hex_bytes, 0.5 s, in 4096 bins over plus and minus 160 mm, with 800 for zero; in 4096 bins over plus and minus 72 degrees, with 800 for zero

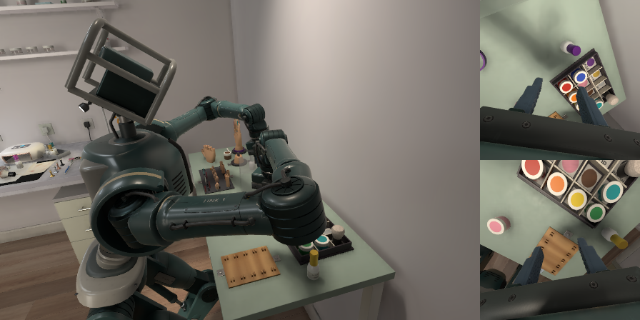R 64 452 638, -1 100 0, 89 0 -46, 56. L 77 433 856, 23 97 -12, 82 -26 -51, 56. Base. Camera 596, -3 41 91, 100 7 0

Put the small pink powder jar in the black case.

95C2ECA407FA7FD7F37C9B7F3256AD8498113CC7CC800800800
